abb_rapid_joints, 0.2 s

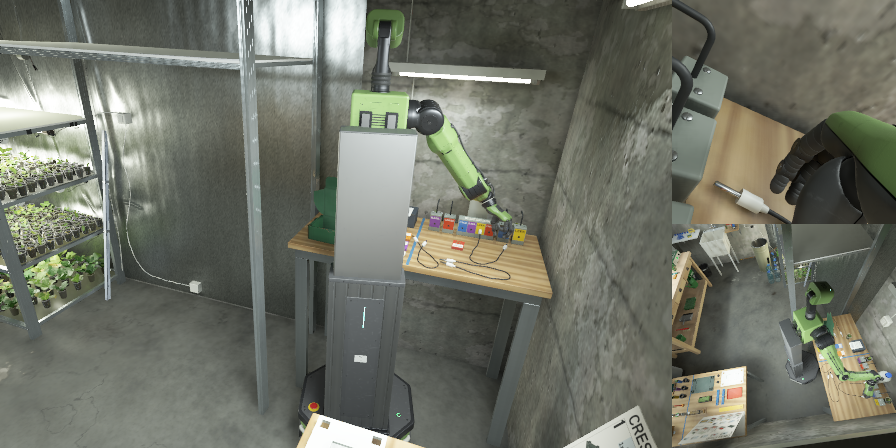R joints 10 39 60 -92 109, 334 -590 948, -8 -4 -100, -56 -82 8, 26, tips 15 26 124, 24 67 125, 6 67 125, -10 41 66. Torso joints 936. Base. Camera -1361 33 1688, 91 6 -40, 8 -100 4
MoveAbsJ [10.3,38.6,59.6,-91.7,109.1], vmax, fine, tool0;
g_MoveTo 25.8;
Set_thumb [15.0,26.2,124.2];
Set_index [23.9,67.3,125.1];
Set_middle [6.2,66.8,125.2];
Set_ring [-10.1,40.6,66.3];
Set_torso [936.0];
Set_base [0.0,0.0,0.0];

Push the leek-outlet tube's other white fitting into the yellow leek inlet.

MoveAbsJ [12.9,39.6,51.7,-88.6,110.9], vmax, fine, tool0;
Set_thumb [15.1,26.0,124.3];
Set_index [23.8,67.5,124.9];
Set_middle [6.1,66.7,125.3];
Set_ring [-10.0,40.6,66.4];
Set_base [0.1,0.0,0.0];
